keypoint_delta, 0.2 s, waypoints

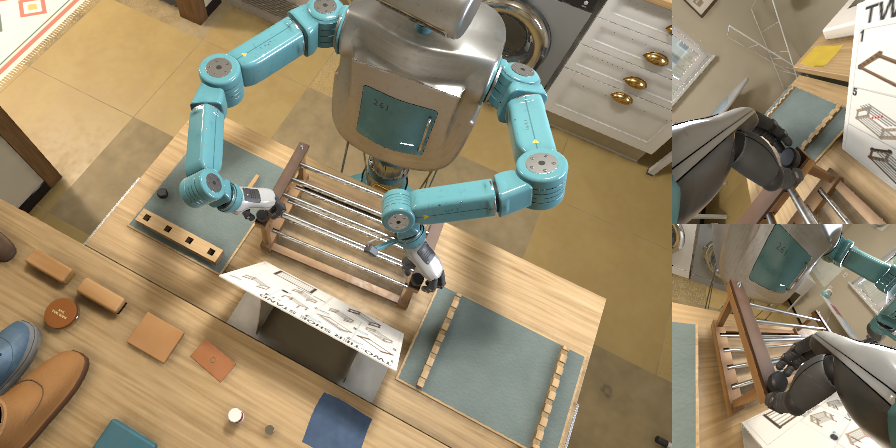R -123 1066 528, 2 100 1, 97 -2 23, 37, tips 15 21 124, 24 73 125, 6 73 126. L 244 1064 371, 0 100 0, -80 0 59, 36, tips 15 -21 125, 24 -73 126, 7 -72 125. Base. Camera 1271, 5 90 43, 100 -5 0

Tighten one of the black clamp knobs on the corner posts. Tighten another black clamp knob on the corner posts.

R501500500508499497484500505t500505500i500495500m500494500 L500498501506501487495501511t500494500i500506500m500505500 B499499500
